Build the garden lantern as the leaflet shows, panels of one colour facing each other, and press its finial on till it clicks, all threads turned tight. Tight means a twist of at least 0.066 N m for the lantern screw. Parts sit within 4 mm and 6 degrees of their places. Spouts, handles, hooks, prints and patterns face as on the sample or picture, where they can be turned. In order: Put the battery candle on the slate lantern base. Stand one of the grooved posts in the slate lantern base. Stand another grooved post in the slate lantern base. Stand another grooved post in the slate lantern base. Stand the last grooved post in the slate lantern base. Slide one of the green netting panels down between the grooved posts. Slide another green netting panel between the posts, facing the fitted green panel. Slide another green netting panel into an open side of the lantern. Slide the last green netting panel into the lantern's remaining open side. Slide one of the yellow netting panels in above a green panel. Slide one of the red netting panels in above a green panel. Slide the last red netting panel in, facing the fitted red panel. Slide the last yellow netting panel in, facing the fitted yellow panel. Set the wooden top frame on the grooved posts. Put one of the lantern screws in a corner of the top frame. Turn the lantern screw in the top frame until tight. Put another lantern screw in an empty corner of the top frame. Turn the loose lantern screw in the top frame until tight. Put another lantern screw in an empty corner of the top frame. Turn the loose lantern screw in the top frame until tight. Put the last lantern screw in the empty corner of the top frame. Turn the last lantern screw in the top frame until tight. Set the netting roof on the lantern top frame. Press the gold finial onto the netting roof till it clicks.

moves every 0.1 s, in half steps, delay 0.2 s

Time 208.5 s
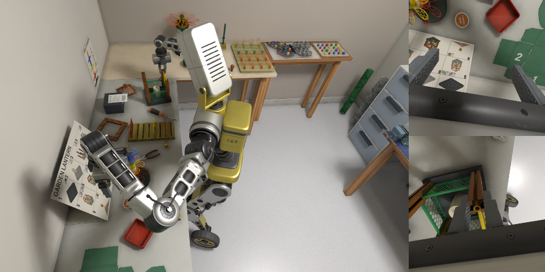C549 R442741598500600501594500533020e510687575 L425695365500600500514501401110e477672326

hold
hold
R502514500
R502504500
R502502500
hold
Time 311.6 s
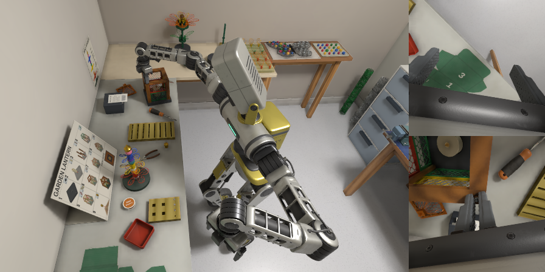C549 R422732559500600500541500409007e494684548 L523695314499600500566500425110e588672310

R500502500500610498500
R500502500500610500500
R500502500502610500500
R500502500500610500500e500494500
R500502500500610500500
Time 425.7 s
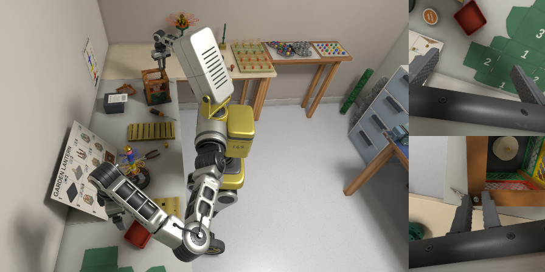C549 R441733598500600500435500424016e504684562 L440695338500600500529500404110e499669306

R500500500500400500500
R500500500500400500500
R500500500500402500500
R500500500500408500500
R500500500500442500500
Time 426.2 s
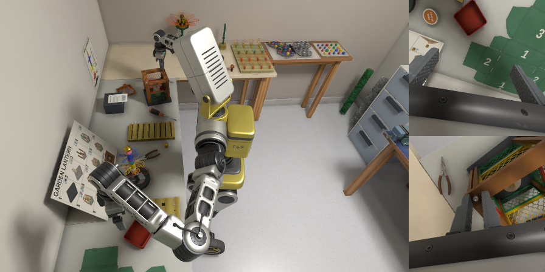C549 R441733598500600500512500401016e504684562 L440695338500600500529500404110e499669306

hold
hold
R500500500500500500500
hold
R500500500500500500491
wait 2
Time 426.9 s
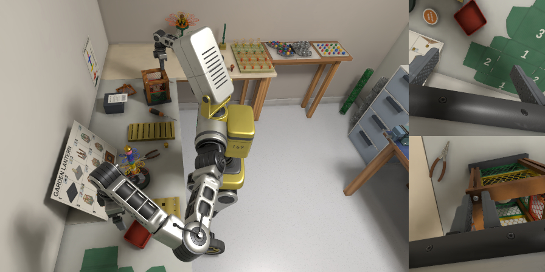C549 R441733598500600500537500407016e504685562 L440695338500600500529500404110e499669306

hold
R500500500500506500500
R500500500500544500500
R500500500500584500500
R500500500500602500497
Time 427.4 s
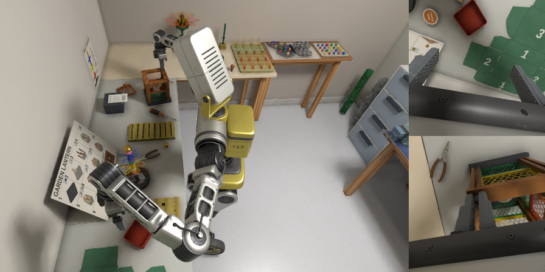C549 R441733598500600500516500401008e504685562 L440695338500600500529500404110e499669306

R500500498500598500500
R500500498500562500500
hold
hold
hold
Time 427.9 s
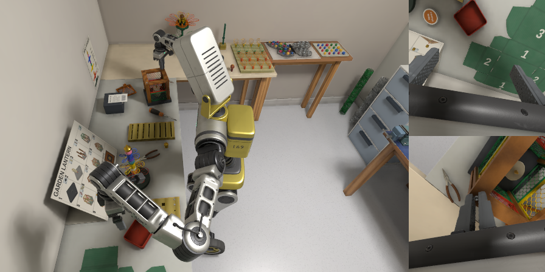C549 R441733598500600501461500408007e504685562 L440695338500600500529500404110e499669306

hold
hold
R500500498498500500509
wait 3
R500500500500474500500
R502500500500430500500
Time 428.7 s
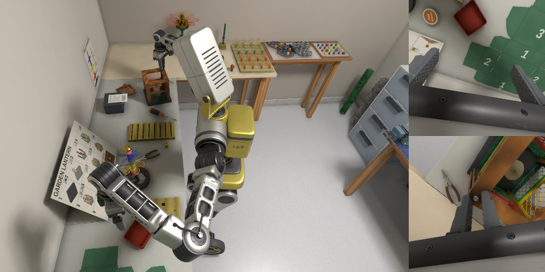C549 R441733598500600500460500408016e504685562 L441695338500600500529500404110e499669306

R502500500500424500500
R502500500500460500500
hold
hold
R500500502500500500484
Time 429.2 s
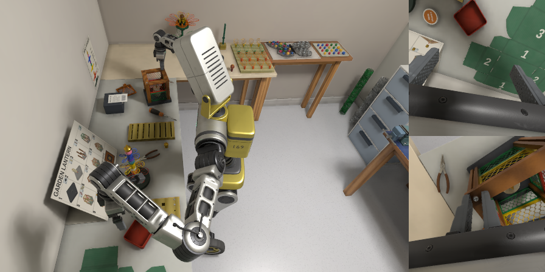C549 R442733598500600500501500400016e504685562 L440695338500600500529500404110e499669306

hold
hold
R500500498
R500500498500508500500
R500500498500546500500
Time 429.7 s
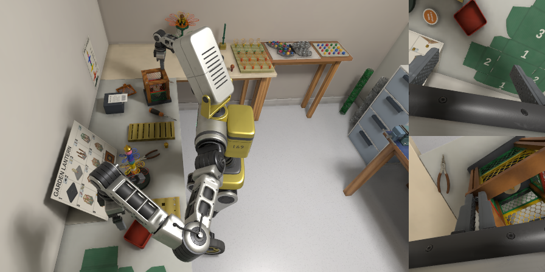C549 R442733598500600500501500400007e504685562 L440695338500600500529500404110e499669306

R500500498500586500500
R500500498500606500500
R500500498500610500500
R500500498498610500500e500496502
R500500498498602500500
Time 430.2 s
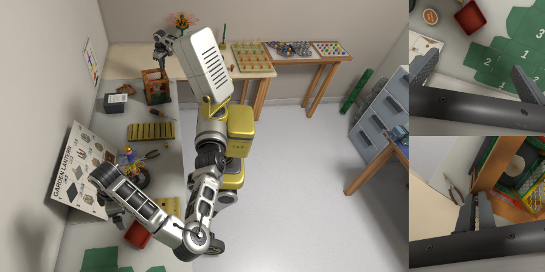C549 R442733598500600501434500424007e504685562 L441695338500600500529500404110e499669306

R500500500500566500500
R500500500
hold
R500500500498500500500
hold
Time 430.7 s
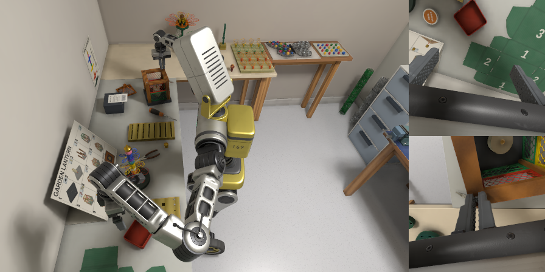C549 R442733598500600501407500464007e504685562 L441695338500600500529500404110e499669306

hold
R500500500500500500512
hold
hold
hold
